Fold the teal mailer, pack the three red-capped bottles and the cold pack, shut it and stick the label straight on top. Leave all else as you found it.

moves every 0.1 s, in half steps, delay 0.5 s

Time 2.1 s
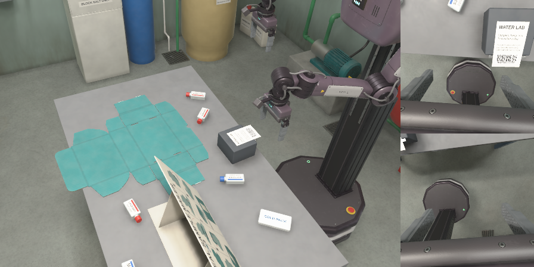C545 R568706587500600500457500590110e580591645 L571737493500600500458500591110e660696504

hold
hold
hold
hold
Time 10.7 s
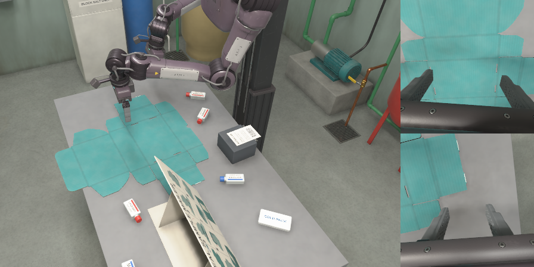C545 R449753597476597491463500593059e520685667 L435737513500600500463500593110e525696519

R538512439500494500500 L619540482494494511500
R538512439500494500466 L617536482494494511460
R536512441500492500500 L616538484497494509460
R534514444500492500468 L612540484497494509460
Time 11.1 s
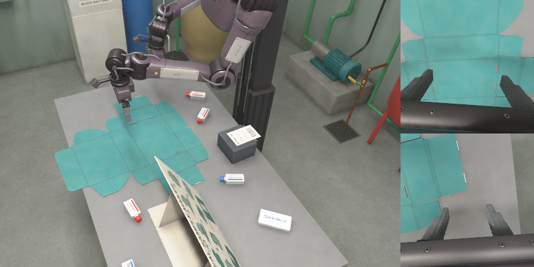C545 R451753595477597490462500592059e519685667 L439738513499600499462500593110e530697519

R534514444500492500500 L612540484494492511460
R534516444501492498490 L613538485494492511460
R535520442501494498500 L613540485494494511461
R534526446498494499495 L609546485497494509466
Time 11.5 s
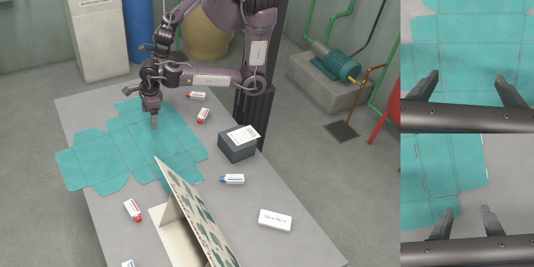C545 R459756582477597490457500590030e508686667 L465747509491599495458500591077e560699518

R523540466 L589564487497496508500
R510550482 L564576493496496505500
R504534495500498500500 L533552497
R502512501 L511518500
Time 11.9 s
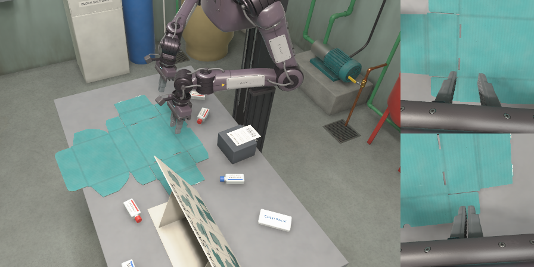C545 R466760570479597489452499588002e499689661 L489755506483598490453500588020e588688513

hold
R501498503
hold
hold
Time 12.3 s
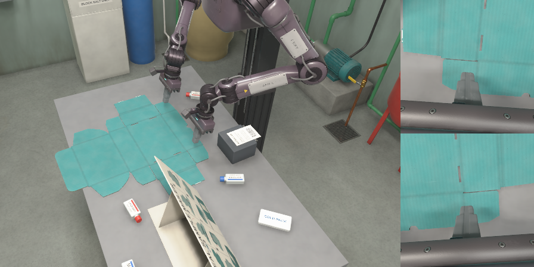C545 R469769565478597488451499587000e494691657 L504769504479597488451500587000e598680510

hold
L501498503
R502500501
hold
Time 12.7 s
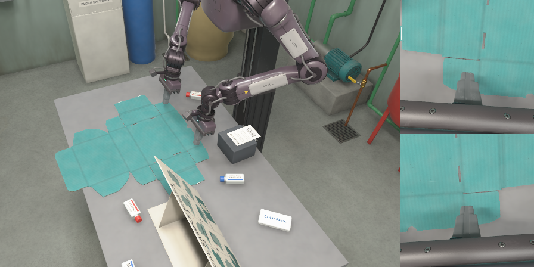C545 R469769565479597488450500587000e494691657 L504769504479597488451500587000e598680510

hold
R503532510e489498500 L503532510
R504564518e486498497 L504564518
R501562515e492502493 L504562514499500502500
R502544507e497504490 L502544505
R504524501 L501524503
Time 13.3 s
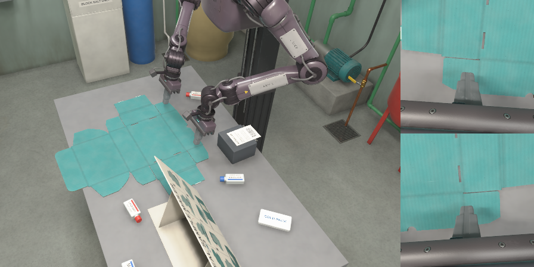C545 R469769565479597488450500587000e494691657 L504769504479597488451500587000e598680510

R502508501 L499506502
R499508508500506500500 L488506504501506498500
R497508520501512498500 L471506509501512498500
R493508538501520498500 L443506516502520501500
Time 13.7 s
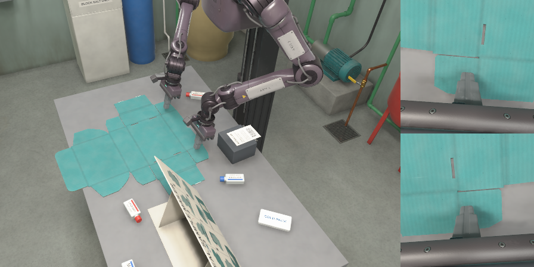C545 R469781567479597488450500587000e492691655 L504780507479597488451500587000e594683510

R488508551501526498500 L422506521501528503500
R485508554501530498500 L411506524499530502500
R482508551502530501500 L411506524500530500500
R486508540502524501500 L431506520502524501500
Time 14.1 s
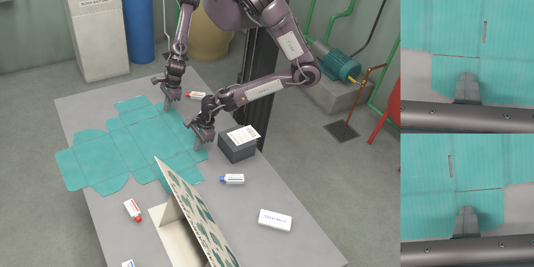C545 R469781568478597488453500588000e493691656 L503781507479597488453501588000e592685509

R490508528503516499500 L457506514502516501500
R496508518503508499500 L478506509
R499506510 L490502503
R499488508 L495486502
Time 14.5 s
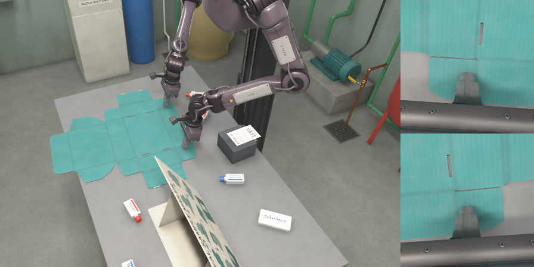C545 R467781577477597492471501596000e497689661 L487781511477597492471501596000e579692508

R499470510501500498519 L498466499500502500519
R497458520499494491500 L505458480505506493500
R497460539497488484540e553488523 L512460460510512484540
R495472556495484477540e568496507 L517472445514516479540
